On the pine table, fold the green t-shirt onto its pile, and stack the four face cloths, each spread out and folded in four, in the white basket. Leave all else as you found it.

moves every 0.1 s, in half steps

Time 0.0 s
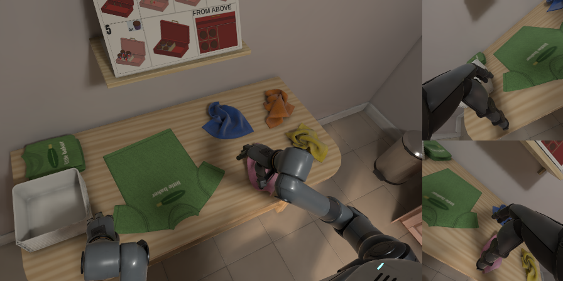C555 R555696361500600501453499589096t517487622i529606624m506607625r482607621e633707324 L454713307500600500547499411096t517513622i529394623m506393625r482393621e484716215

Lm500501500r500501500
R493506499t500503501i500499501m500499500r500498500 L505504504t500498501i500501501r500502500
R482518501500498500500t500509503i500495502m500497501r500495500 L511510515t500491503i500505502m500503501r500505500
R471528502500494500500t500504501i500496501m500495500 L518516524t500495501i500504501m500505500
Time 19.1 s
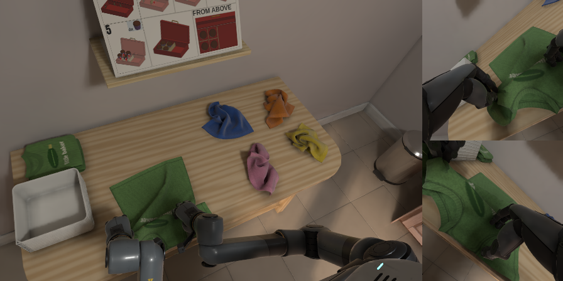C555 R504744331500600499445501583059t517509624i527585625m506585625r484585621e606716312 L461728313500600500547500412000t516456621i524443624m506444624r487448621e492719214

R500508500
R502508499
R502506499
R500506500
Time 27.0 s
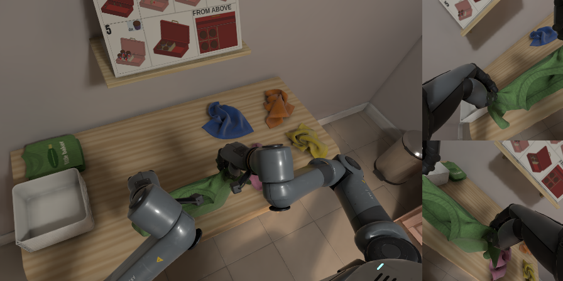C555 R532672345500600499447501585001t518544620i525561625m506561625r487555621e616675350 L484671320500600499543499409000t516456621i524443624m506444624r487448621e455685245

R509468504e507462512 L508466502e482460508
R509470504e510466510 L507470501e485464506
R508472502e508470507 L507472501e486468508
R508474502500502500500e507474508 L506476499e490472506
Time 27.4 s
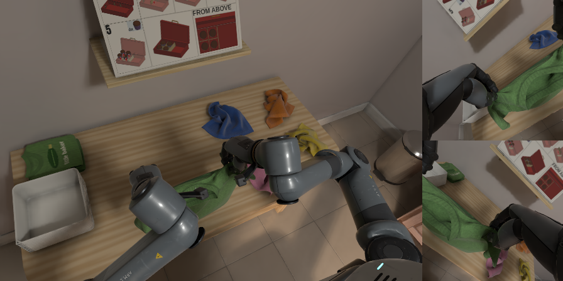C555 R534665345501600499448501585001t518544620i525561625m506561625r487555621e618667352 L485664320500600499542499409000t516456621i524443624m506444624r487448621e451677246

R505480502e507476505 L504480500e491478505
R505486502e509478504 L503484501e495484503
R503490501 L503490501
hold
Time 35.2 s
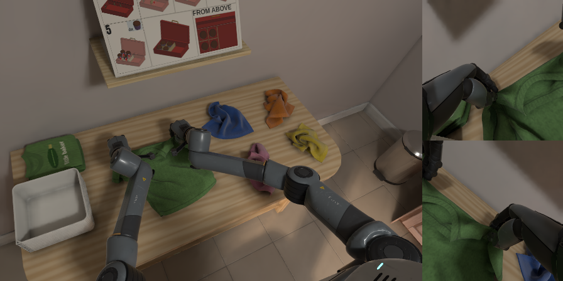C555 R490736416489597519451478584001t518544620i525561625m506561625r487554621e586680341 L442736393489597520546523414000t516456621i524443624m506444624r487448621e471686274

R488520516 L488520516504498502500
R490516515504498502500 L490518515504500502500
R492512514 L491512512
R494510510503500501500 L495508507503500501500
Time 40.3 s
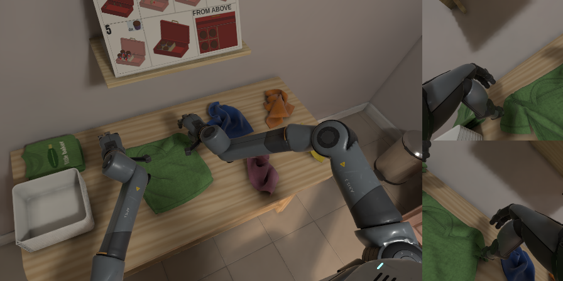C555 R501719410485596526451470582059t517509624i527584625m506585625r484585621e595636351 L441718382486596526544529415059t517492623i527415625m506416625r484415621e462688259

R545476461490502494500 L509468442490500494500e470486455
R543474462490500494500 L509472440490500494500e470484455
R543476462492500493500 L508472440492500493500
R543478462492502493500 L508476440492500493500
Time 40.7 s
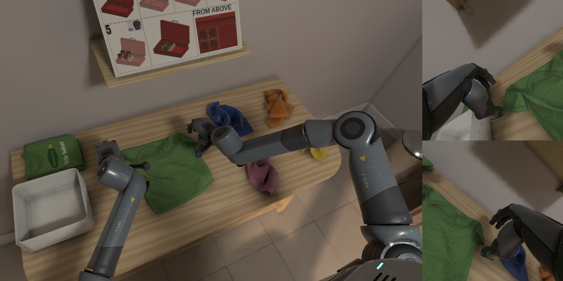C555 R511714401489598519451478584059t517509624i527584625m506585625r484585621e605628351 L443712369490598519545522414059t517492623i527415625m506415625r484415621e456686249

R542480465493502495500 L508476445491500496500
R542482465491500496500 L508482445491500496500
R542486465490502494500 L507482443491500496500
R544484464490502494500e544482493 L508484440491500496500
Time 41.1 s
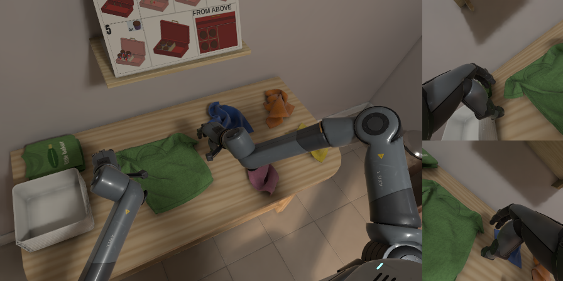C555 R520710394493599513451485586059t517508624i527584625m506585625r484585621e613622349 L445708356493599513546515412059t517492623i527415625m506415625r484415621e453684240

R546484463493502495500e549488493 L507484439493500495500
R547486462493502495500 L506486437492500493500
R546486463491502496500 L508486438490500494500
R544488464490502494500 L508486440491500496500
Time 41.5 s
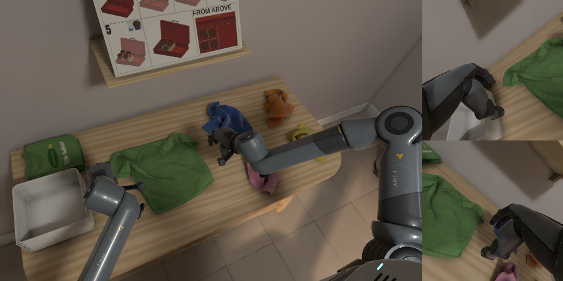C555 R530707385496600508452491587059t517508624i527584625m506585625r484585621e624619347 L447705343496600507546508412059t517492623i527415625m506415625r484415621e450681230

R541488467493502495500 L505488444492500498500e492476454
R538490469493502495500 L504490447492500498500
R533490472494500497500 L504492454494500497500
R527494478495500496500e532504491 L504494463495500496500
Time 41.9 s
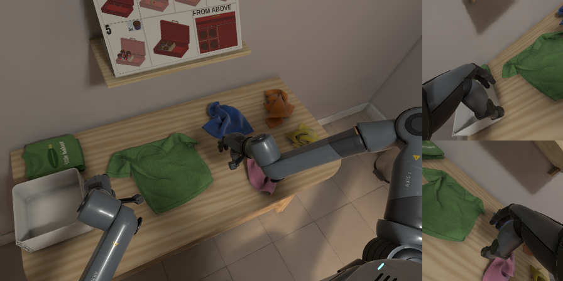C555 R538705378499600503453497588059t517509624i527584625m506585625r484585621e632616344 L448702331498600502546503411059t517492623i527415625m506415625r484415621e449676220

R521494484496500498500e527510494 L503494473495500496500
R511498491e517506497 L501496486
hold
R500500500499500498500 L500502500
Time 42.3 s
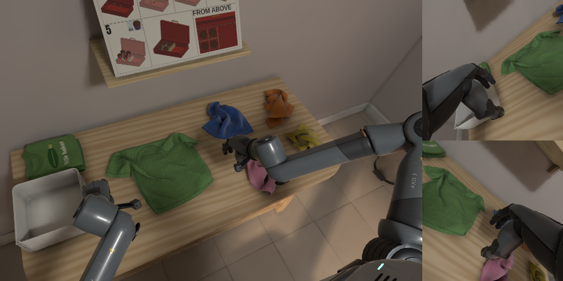C555 R541704376500600501453499588059t517509624i527584625m506585625r484585621e635617344 L448701327500600501546500411059t517492623i527415625m506415625r484415621e449675217

hold
hold
R495508503 L508508507
R489516504500498500500 L520518514
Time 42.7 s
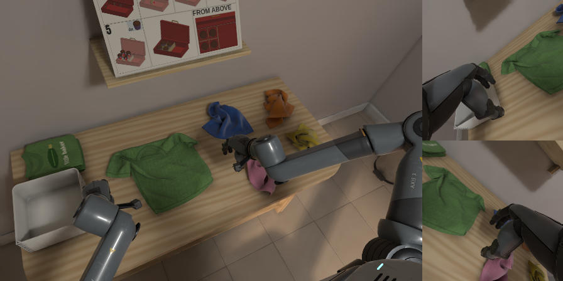C555 R541705376500600501453500588059t517509624i527584625m506585625r484585621e635617344 L449702328500600500546500411059t517492623i527415625m506415625r484415621e449676218

R483522507 L528526521
R480524509500498500500 L533530525
R477528508500496500500 L537534529
R475530509500494500500 L541538532
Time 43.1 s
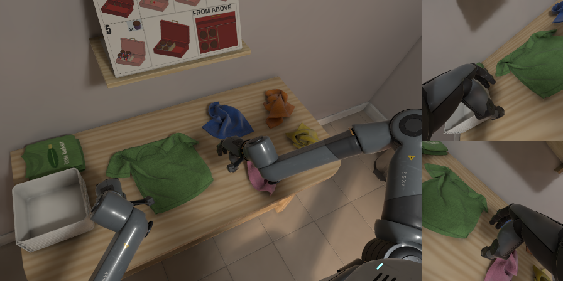C555 R537710378501600500451500587059t517509624i527584625m506585625r484585621e629620347 L456709333500600500546500411059t517492623i527415625m506415625r484415621e451680224

R474532510 L544542533
R472534511499496503500t500501500 L544542533t500499500
R473536509499494503500 L544542533
R475536509e469520511 L541544532
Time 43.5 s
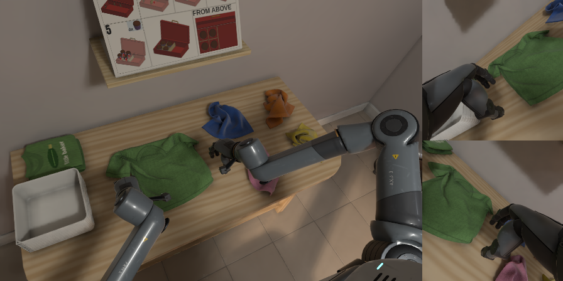C555 R531717380500600500448500585059t517509624i527584625m506585625r484585621e623625350 L465718340500600500546500411059t517491623i527415625m506415625r484415621e454687232

R477534508500496500500e468518509 L539542528500500500500
R479532507500496500500e473520509 L535540526
R481530506500496500500 L529538523
R486528503501496502500 L524534518
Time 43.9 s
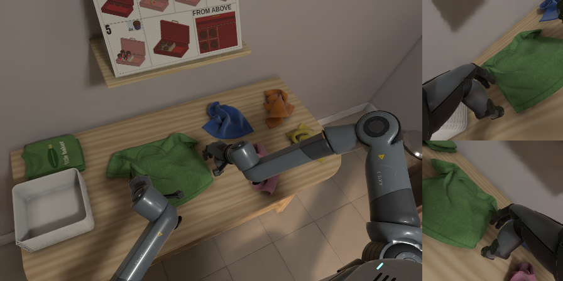C555 R526725382500600499445501584059t517509624i527584625m506585625r484585621e617629352 L473727346500600500547500411058t517491623i527415625m506415625r484415621e458692238

R489528501 L520530514
R491528500500498500500 L516528512
R491526500500498500500 L512530509
R491526500500498500500 L509530508
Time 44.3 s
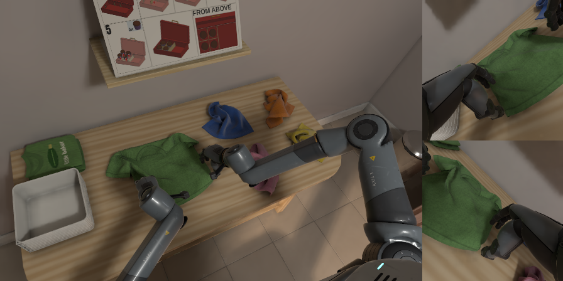C555 R524731382500600500444500583059t517509624i527584625m506585625r484585621e614634353 L476733349500600500546500411058t517491623i527415625m506415625r484415621e460695241

R494526501500498500500 L509528508
R494526501500498500500 L511526507e505504509
R496524500501498502500 L510524506
R496520500 L506520506
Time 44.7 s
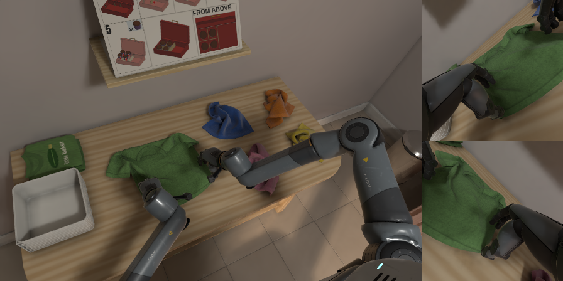C555 R522736382500600500443500582059t517509624i527584625m506585625r484585621e612638354 L479739350500600500546500411058t517491623i527415625m506415625r484415621e462697242

R496516500500498500500e487508501 L505518504
R496512500 L506514503
R498506501 L503508501
hold
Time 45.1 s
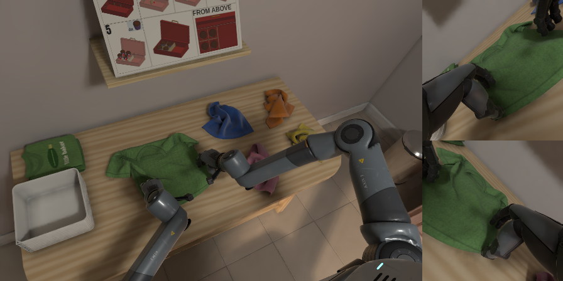C555 R522739383500600500442500581059t517509624i527584625m506585625r484585621e611639354 L479742351500600500546500411058t517491623i527415625m506415625r484415621e463698243

hold
hold
R500504500 L500502500
R500506500 L500506500
R499508498 L500508500
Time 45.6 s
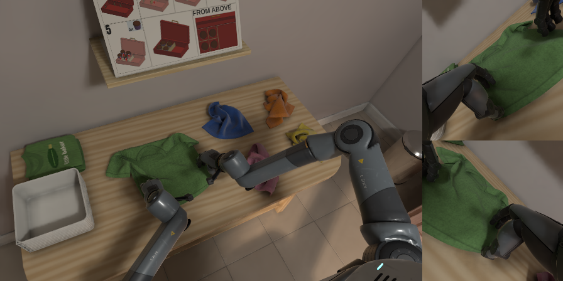C555 R522740383500600500442500581059t517509624i527584625m506585625r484585621e610640354 L479743351500600500546500411058t517491623i527415625m506415625r484415621e463698243

R500508500 L500508500
R500506500 L500508500
R500506500 L500508500
R500508500 L500508500
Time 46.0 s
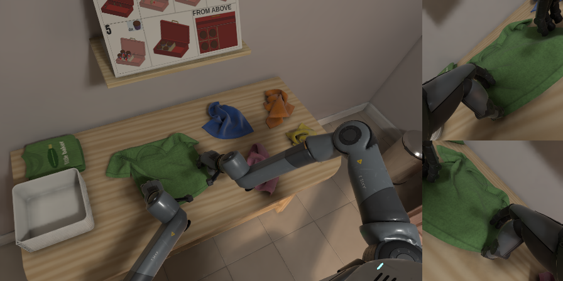C555 R522741382500600500442500581059t517509624i527584625m506585625r484585621e610641354 L479744351500600500546500411058t517491623i527415625m506415625r484415621e463699242

R500508500 L500508500
R500508500 L500508500
R502506499 L502506499
R502506499 L502506499
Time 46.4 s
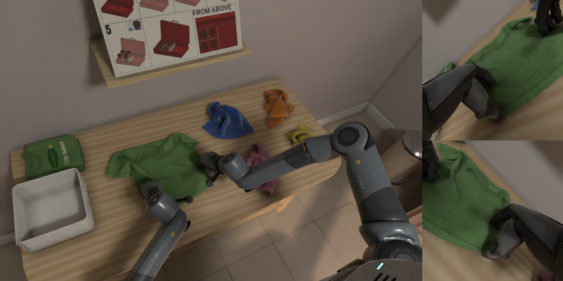C555 R522743382500600500442500581059t517509624i527584625m506585625r484585621e610643354 L479746351500600500547500411058t517491623i527415625m506415625r484415621e464699242

R500508500 L500508500
R500508500 L500510500i500501500
R500508500
R498508501
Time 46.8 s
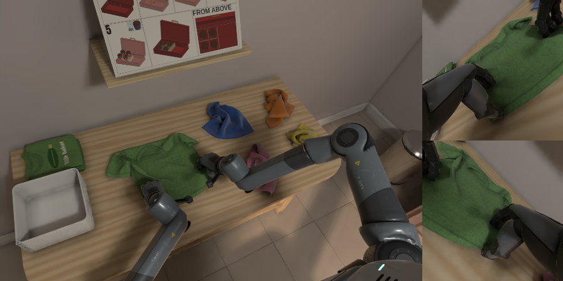C555 R522745382500600500442500581059t517509624i527584625m506585625r484585621e610644354 L479746351500600500547501411058t517491623i527416625m506416624r484415621e464699242

R498510501t500502500i500497500m500497500r500497500 Lt500498500i500502500m500502500r500503500
R500510500t500508500i500495500m500498500r501494500 Lt501492500i500504500r501506500
Rt501517498i499491499m500496499 Lt501485499i499508500m500504500
Rt501522497i499488499m500493499r500495500 Lt501480498i499510499m500506499r500505500
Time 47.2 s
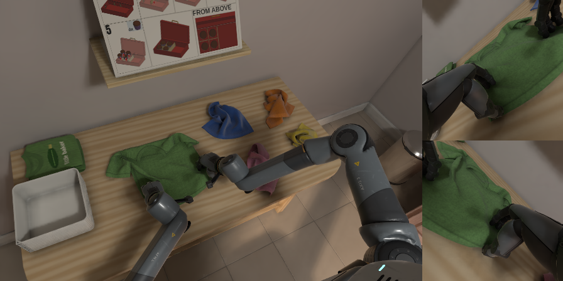C555 R522745383500600501442499581049t517517624i527581625m506582624r484580621e610645354 L479746351500600500546500411052t517487623i527419625m506417624r484420621e464699242

R502510499t501516497i499489499m500492500r500495500 Lt501480497i499511499m500507499r500504500
Rt500506499m500493500r501493500 Lt501489498m500507499r501506500
R502510499t500499501r501493500 Lt500497500m500505500r501506500
Rt500495501i500499500m500499500r500497500 L501510497t500504501i500501500m500502500r500503500
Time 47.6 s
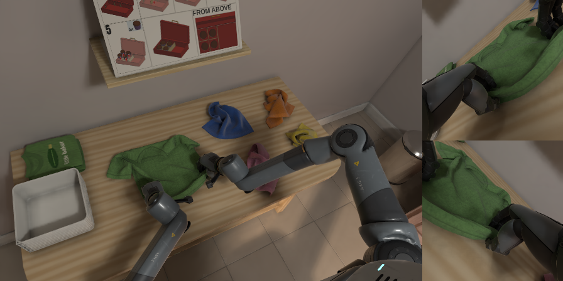C555 R521745383499600501442499581026t518530621i526572624m506574623r485573621e610645354 L479747352500600501546501411026t518469621i526428624m506425623r485426621e464699242

Rt499490502i500503501m500502501r500503500 Lt499510502i500497501m500498501r500498500
Rt499487501i501506501m500504501r499506500 Lt499513502i500495501m500496501r500495500
Rt499489501i501506501 Lt499512502i501494501
Ri501507501m500504502r500503500 Lt500511501m500497501r500497500
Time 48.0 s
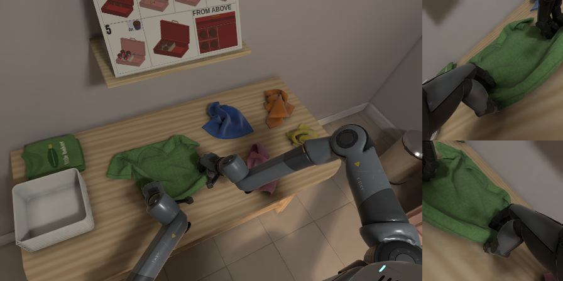C555 R522745382499600501442499581040t517518623i526574624m506576624r485577621e610645354 L480746351500600501546501411038t517479623i526425625m506423624r485423621e464699242

Ri501507501 Lt500509501i500495500m500498501
Rm500504501 Lt500508500
Rt500502500i500502500m500502501r500498500 Lt500501500i500501500m500501500r500502500
R501510502t501506500i500497500m500500501r501493500 Lt500493500i500504500r501506500
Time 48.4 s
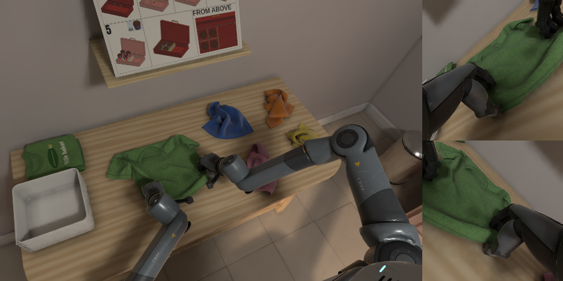C555 R522745382499600501442499581045t516516623i526577625m506577624r485577621e610645354 L480746351500600501546501411047t517486623i526421625m506422625r485422621e464699242

Rt500502500i500498500r500498500 Lt501485498i499508499m500503499
Rt500504500i500497500m500499500r500496500 Lt502476496i499512498m500505499
Rt500501500m500498500r500501500 Lt502474494i499513498m500507499r500502500
R502510499t500504500m500499500r500497500 Lt501484496m500507499r500503500
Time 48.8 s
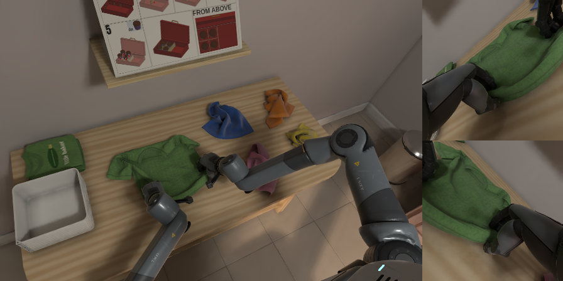C555 R521745383499600501442499581038t517520623i526575624m506575624r485573621e610645354 L479747351500600501546501411018t518465620i525432623m506427623r485428621e464699242

Rt501511498i500494499m500497500r500497500 Lt500496500i500505500m500505500r500505500
Rt501517496i499490498m500495499 Lt500505502i500501500r501506500
Rt501512497i499492499r500497500 L499510498t499507503i500500501r500505500
Rt500504499i500496500m500497500r500497500 Lt499507502i500499501m500501501r500504500
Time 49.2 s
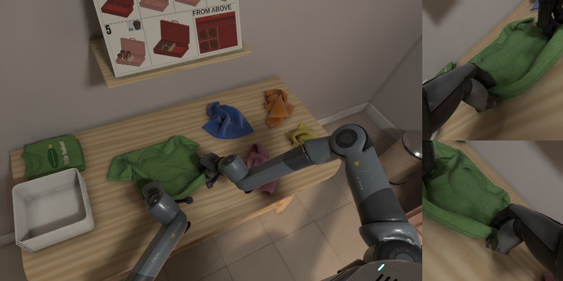C555 R521745383499600501442499581019t518534621i525568623m506570623r485570621e610645354 L479747351500600501546501411012t518463621i525436623m506432623r486434621e464700242

Rt500498501m500499501r500497500 Lt499505502
R502510499t500495502i500501501m500500501r500499500 Lt500506502i500497501m500499501r500499500
Rt499492502i500502501m500501501r500502500 Lt500509502i501494501m500497501r500495500
Rt499490502i500504501m500502501r500504500 Lt500511501i501493501m500496501r499493500
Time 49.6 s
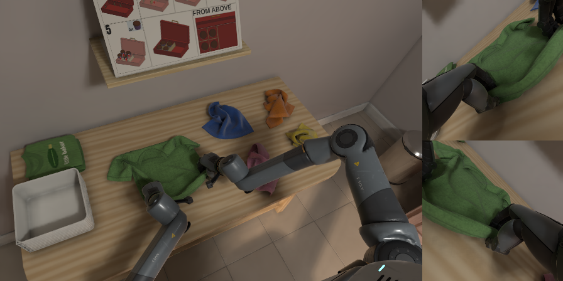C555 R521745383499600501442499581022t517530622i525568624m506569623r486568621e610645354 L479747351500600501546501411018t517468622i525435624m506432624r486434621e464699242

Rr500504500 Lt499511501i501493501m500496501r499494500
Rt500495501i500504501m500502501 Lt499510501i501494501m500496501
Ri500505501m500502501 Lt499508501
Lt500507501i500495501m500497501
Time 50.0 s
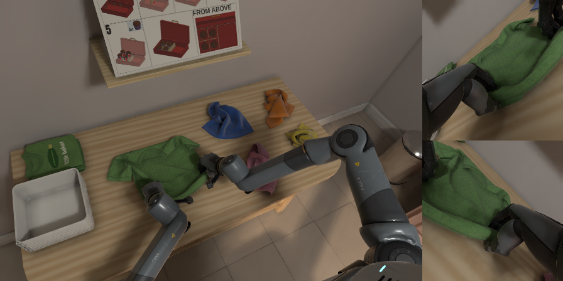C555 R522745382499600501442499581031t517522624i526569624m506571624r485572621e610645354 L479746351500600501546501411031t517477623i526429624m506429624r485428621e464699242

Rt500502500i500502501m500500501r500498500 L500512500t500502501i500500501m500501501r500502500
Rt500505499i500500501r501494500 Lt501495500i500502500m500501500r501506500
Rt500502500m500499501r500498500 Lt501487498i500506499m500503499
R500510500 Lt502481496i499510498m500505499
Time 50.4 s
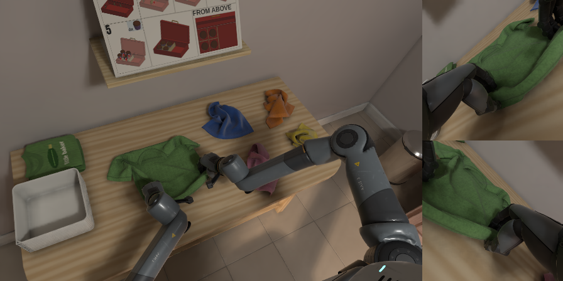C555 R521745382499600501442499581027t517525623i525568625m506570624r486568621e610645354 L480746351500600501546501411028t517475623i526430625m506430624r486433621e464699242

Rt500501500i500499500m500498500r500500499 Lt501482496i499510498m500505499r500502500
Rt500504499i500498500m500499500r500495500 L499510498t501487496i499508498m500505499r500502500
Rt501513497i499494498m500497499 Lt500496499i500504499r500504500
Rt502518495i499490497m500496499r500496500 L499510498t500502501i500501500m500502500
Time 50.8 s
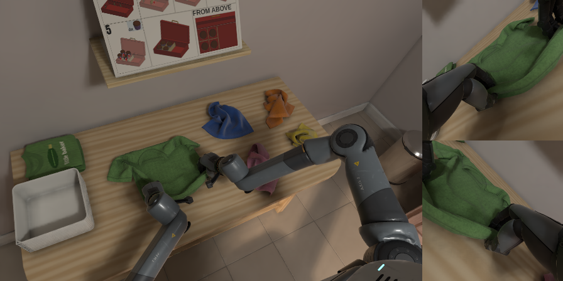C555 R521745383499600501442499581022t517529623i525566624m506568624r486565621e610645354 L479747351500600501546501411004t518458620i525439623m506435623r486436621e464700242

Rt502518495i499489497m500495499r500498500 Lt499505502i500500501m500501501r500503500
Rt502516494i499490497m500495499r500498500 Lt499505502i500499501r500502500
R502508499t501509497i499493499m500496500r500497500 Lt499505502r500502500
Rt500505499i500495499r500497500 Lt500504501i500498501r500502500
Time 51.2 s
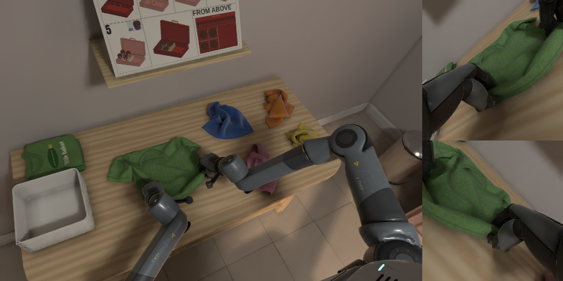C555 R521745383500600501442499581003t518542619i525560622m506563623r486562621e610645354 L479747351500600501546501411008t517463622i525439623m506437623r486439621e464700242

R502510499t500501500i500497500m500499501r500497500 L499512498t500504501r500502500
Rt500499501i500498500r500497500 Li500498501
Rt500498501 Lt500502501
Rt499497502i500500501r500500499 L499512498t500499500i500500501m500501500
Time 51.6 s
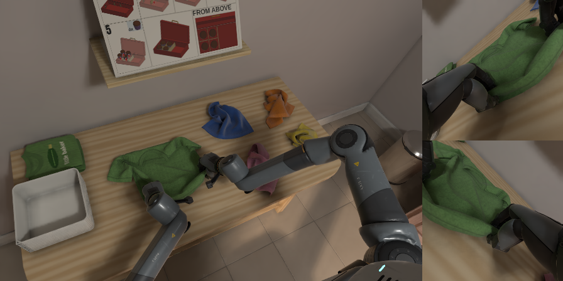C555 R521745383499600501442499581005t518539621i525559623m506562623r486559621e610645354 L479747351500600501546501411010t517465622i525439624m506437624r486441621e464699242

Rt499493502i500502501m500500501r500503500 Lt500496499i500501500
Rt499497501m500501501r500499500 Lt501489496i500505498m500504499
Rt500507498i500498499m500499500 L499510498t502483494i499509497m500505499r500501500
Rt501514495i500495498m500497499 Lt502487495i499507498
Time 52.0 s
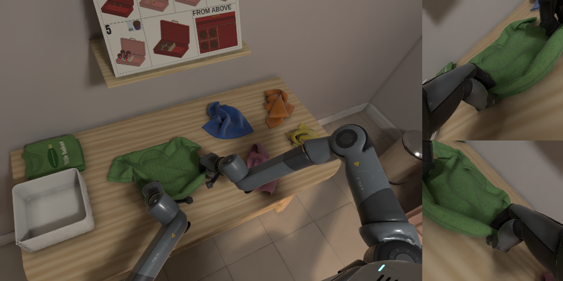C555 R521745383499600501442499581006t517538622i525558623m506562623r486558621e610645354 L479747351500600501546501411002t518459621i525441623m506439623r486441621e464700242

R502510499t502516495i499493498 L499510498t502485494i499509497m500505499
Rt503521491i499489496m500495498 Lt503479490i499513495m500507498r500501500
Rt504524489i499486495m500493498 Lt503476488i499515494m500507497
Rt504526487i499484494m500492498 Lt504474487i499516494m500508497r500501500
R502510499t504527486i499483493r500499500 L500512500i499517494r500501500
Ri499482493m500491497r500498500 Lt504473486i499518493m500509497r500502500
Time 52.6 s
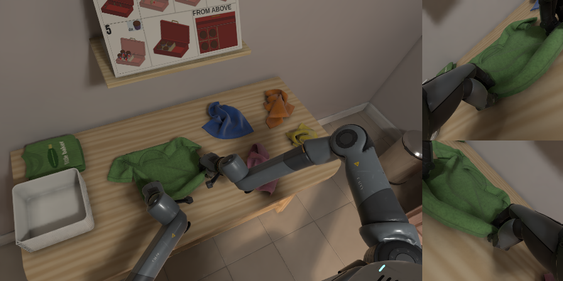C555 R521745383499600501442499581001t517542621i525558623m506561623r487557621e610645354 L479747351500600501546501411001t518458621i525441623m506440623r487443621e464700242

R502512499t505528485
Rr500498500 L499512498m500510496r500502500
Ri498481492m500490496 Lt504472485i498519492
hold
R502510499r500499500
hold
Rt505529485
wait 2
R502502499t505529484 L500502500
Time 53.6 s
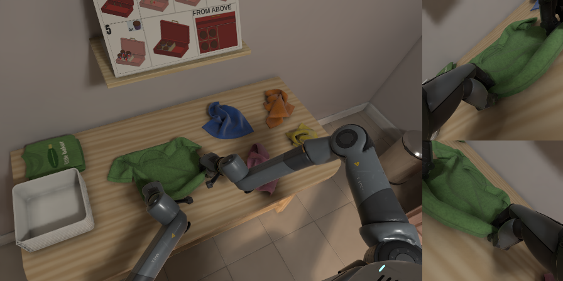C555 R521745383499600500442499581001t517542622i525558624m506560624r487555621e610645354 L479747351500600501546501411001t518458621i525441624m506441623r487445621e464700242

R502494499 L498492501496498500500
R500482500r500499500 L497480502r500501500
R498470501 L497468502
R500462500499502498500 L496460500499500498500
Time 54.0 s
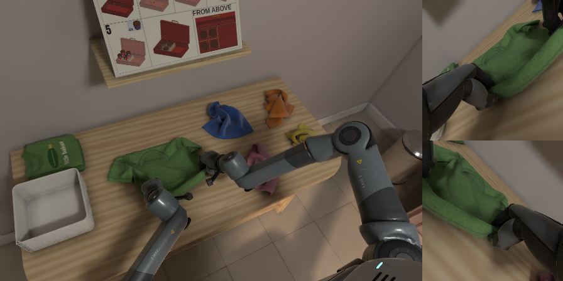C555 R521741383500600500442500581001t517542621i524558624m506560624r487554621e611642354 L479742352500600499547500412001t518458621i525441624m506442623r487445621e463698243

R498460501 L494458501
R498462501e500466496 L493458504
R498462501 L493460504498500501500
R497460502 L494458506
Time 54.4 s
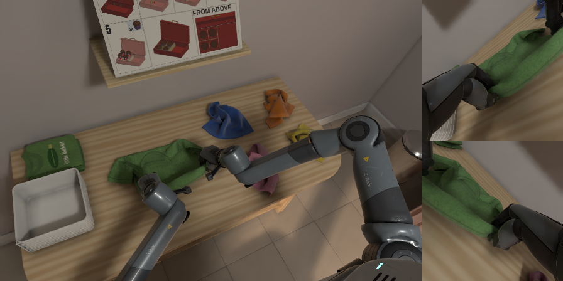C555 R521732383501600500443501582001t517542621i524558624m506560624r487554621e611635353 L477733352500600498547499412001t518458621i525441624m506442623r487445621e462696245

R497458502500502500500 L494456506
R496458505 L491456505
R494456506 L491454508503500501500
R491454505503502501500 L489452509e487478510
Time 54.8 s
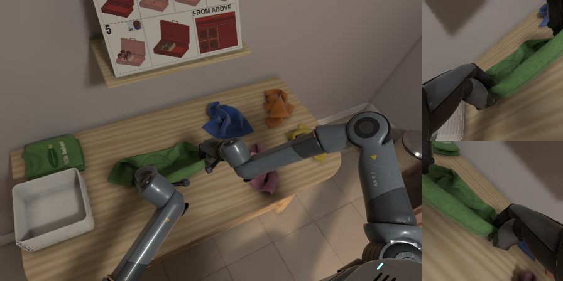C555 R520723384500600500444500583001t517542621i524558624m506560624r487554621e612630352 L475723354500600499547500412001t518458621i525441624m506442623r487445621e460693247

R491452505e498470492 L489450509
R491450508503502501500e500468491 L487446510503500501500
R491448508503502501500e500472491 L486448512504500502500
R491448508503502501500e502476492 L486448512
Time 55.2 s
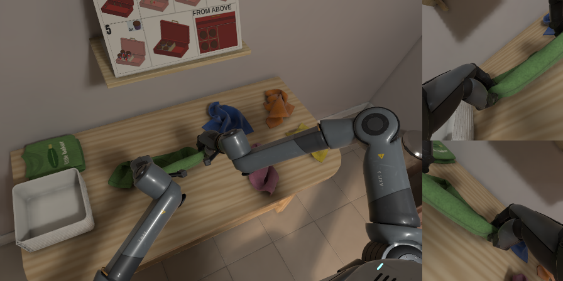C555 R518711385499600502445498583001t517542621i524558624m506560624r487554621e612624350 L473712356499600501547502412001t518458621i525441624m506442623r487445621e458688250

R489448509502502503500e504474491 L486446512503500501500
R489450509504502502500m500489496e500474491 L486448512504500502500
R489450509e500476491 L486448512504500502500
R489448509504502502500e500478491 L485448513504500502500
